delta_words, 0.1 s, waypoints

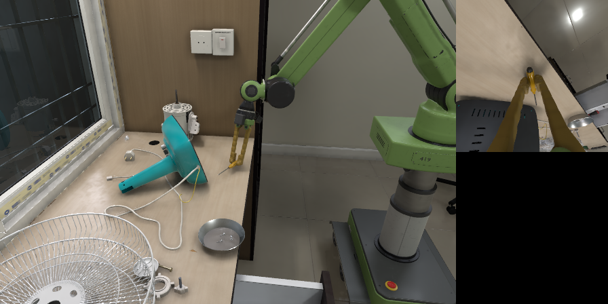R 29 571 1032, -20 94 -29, 83 0 -56, 12. Camera 606, 0 46 89, 100 0 0

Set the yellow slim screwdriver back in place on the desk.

R left 11 down 8 away 4 ccw 5 close 12
